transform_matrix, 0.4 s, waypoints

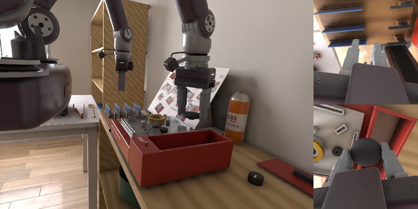R 454 -94 139, 7 2 -100, 43 -90 1, 56. L 351 296 149, -1 0 -100, -27 -96 0, 26. Base. Camera 158 -492 262, 41 88 -22, 91 -41 7
right matrix: 0.900 0.430 0.069 0.454 0.429 -0.903 0.018 -0.094 0.070 0.013 -0.997 0.139; gripper: 0.056
left matrix: 0.964 -0.266 -0.006 0.351 -0.266 -0.964 -0.003 0.296 -0.005 0.004 -1.000 0.149; gripper: 0.026
base: 0.000 0.000 0.000

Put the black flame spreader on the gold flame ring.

right matrix: 0.795 0.603 0.057 0.415 0.602 -0.797 0.044 0.002 0.072 -0.001 -0.997 0.154; gripper: 0.046
left matrix: 0.964 -0.266 -0.006 0.351 -0.266 -0.964 -0.004 0.297 -0.004 0.005 -1.000 0.149
